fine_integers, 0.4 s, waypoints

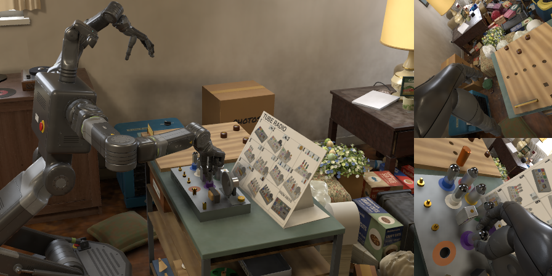R 452 -420 99, 2 -1 -100, 86 52 1, 17, tips 15 30 124, 24 61 125, 7 63 125, -10 43 56, -22 42 51. L 432 193 404, 0 0 -100, -100 0 0, 96, tips 15 12 123, 21 -106 124, 4 -106 125, -13 -107 122, -28 -104 102. Base. Camera -414 -1998 1006, 44 81 -39, 88 -47 1
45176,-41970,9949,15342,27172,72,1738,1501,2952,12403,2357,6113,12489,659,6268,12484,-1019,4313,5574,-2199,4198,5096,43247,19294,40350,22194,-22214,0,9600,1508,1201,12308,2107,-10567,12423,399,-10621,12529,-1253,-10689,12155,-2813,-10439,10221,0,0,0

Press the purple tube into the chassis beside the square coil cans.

45006,-41995,8675,15366,27268,-8,256,1541,3722,12206,2303,5777,12417,605,5881,12397,-1072,4277,5524,-2157,4194,5090,43269,19283,40367,22192,-22209,-22,9600,1508,1201,12308,2108,-10567,12423,399,-10621,12529,-1253,-10689,12155,-2813,-10439,10221,2,-2,-1
